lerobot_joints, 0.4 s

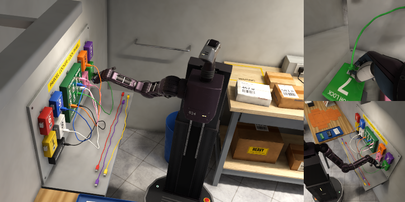R joints -44 28 96 80 7 -63 -140, -198 -734 1033, -49 -87 5, -5 -3 -100, 0, tips 16 37 102, 14 55 105, 6 38 53, -8 36 47, -19 35 43. Torso joints 741. Base. Camera 1429 54 2152, -79 -18 -59, -28 96 8
{"j1.pos": -43.5, "j2.pos": 27.9, "j3.pos": 95.8, "j4.pos": 79.9, "j5.pos": 7.0, "j6.pos": -63.1, "j7.pos": -139.8, "grip.pos": 0, "thumb_x.pos": 16.2, "thumb_y.pos": 36.8, "thumb_z.pos": 102.2, "index_x.pos": 13.8, "index_y.pos": 55.4, "index_z.pos": 105.5, "middle_x.pos": 5.8, "middle_y.pos": 37.6, "middle_z.pos": 52.9, "ring_x.pos": -8.1, "ring_y.pos": 36.2, "ring_z.pos": 47.0, "little_x.pos": -18.7, "little_y.pos": 34.6, "little_z.pos": 42.7, "t1.pos": 741.2, "forward.pos": 0.0, "left.pos": 0.0, "turn_left.pos": 0.0}

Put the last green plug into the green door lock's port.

{"j1.pos": -43.1, "j2.pos": 23.6, "j3.pos": 95.2, "j4.pos": 87.7, "j5.pos": 6.6, "j6.pos": -65.4, "j7.pos": -138.8, "grip.pos": 0, "thumb_x.pos": 16.4, "thumb_y.pos": 33.7, "thumb_z.pos": 102.7, "index_x.pos": 13.8, "index_y.pos": 58.3, "index_z.pos": 105.6, "middle_x.pos": 5.8, "middle_y.pos": 37.6, "middle_z.pos": 52.8, "ring_x.pos": -8.2, "ring_y.pos": 35.8, "ring_z.pos": 47.5, "little_x.pos": -18.5, "little_y.pos": 34.6, "little_z.pos": 42.6, "t1.pos": 741.2, "forward.pos": -0.1, "left.pos": -0.5, "turn_left.pos": 0.0}
